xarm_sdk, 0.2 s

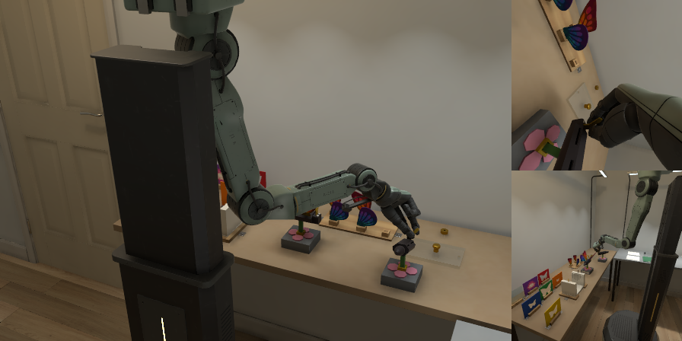R 528 -388 131, -8 -63 -77, 100 -1 -9, 0, tips 20 47 148, 32 62 150, 8 64 150, -14 52 67. Base. Camera -949 -669 1015, 80 43 -42, 46 -89 -4
arm.set_servo_cartesian([527.9, -387.9, 130.9, -173.2, 39.0, 93.8])
arm.set_gripper_position(0)
arm.move_thumb(20.3, 47.4, 147.9)
arm.move_index(32.1, 62.1, 149.6)
arm.move_middle(8.3, 64.5, 149.8)
arm.move_ring(-13.7, 52.2, 67.1)
base.move(0.0, 0.0, 0.0)

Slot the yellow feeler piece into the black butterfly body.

arm.set_servo_cartesian([526.1, -388.0, 129.9, -173.8, 39.0, 93.4])
arm.move_thumb(29.0, 75.3, 135.5)
arm.move_index(27.4, 49.7, 143.9)
arm.move_middle(6.7, 44.6, 137.9)
arm.move_ring(-13.7, 52.3, 67.1)
